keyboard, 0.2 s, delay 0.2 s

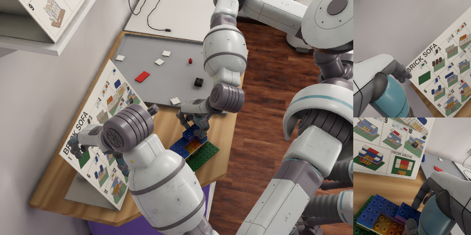R 61 1112 925, 0 100 -5, -70 3 71, 14, tips 26 33 134, 27 79 136, 9 56 78. L -189 880 629, 0 100 0, 87 0 -49, 119, tips 21 14 152, 30 -130 154, 6 -130 154. Base. Camera 1183, 0 75 66, 100 -1 0

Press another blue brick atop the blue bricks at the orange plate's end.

R> f1 x14
